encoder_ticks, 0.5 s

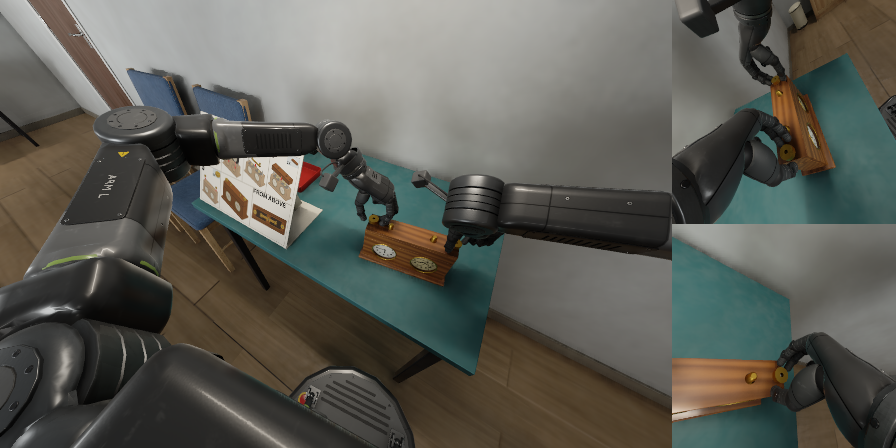R joints 105 25 -107 112 63 -93 120, 476 -94 921, 0 0 -100, 85 -53 0, 31, tips 15 24 124, 23 69 125, 6 69 125, -10 40 66, -21 39 60. L joints 101 44 -103 98 115 -49 -36, 480 102 921, 0 -1 -100, -18 98 -1, 32, tips 15 -23 125, 24 -70 126, 6 -70 126, -10 -40 66, -21 -39 59. Torso joints 259. Base. Camera 101 32 1345, 59 27 -76, 39 -92 -3
3248,2329,832,3319,2760,990,3416,31,15,24,124,23,69,125,6,69,125,-10,40,66,-21,39,60,3193,2545,878,3160,3355,1491,1639,32,15,-23,125,24,-70,126,6,-70,126,-10,-40,66,-21,-39,59,259,0,0,2048

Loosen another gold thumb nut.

3247,2328,833,3315,2761,991,3410,19,15,28,124,23,60,125,6,64,125,-10,40,66,-21,39,60,3193,2546,876,3162,3351,1495,1646,19,15,-29,125,24,-64,126,6,-64,126,-10,-40,66,-21,-39,59,259,0,0,2048
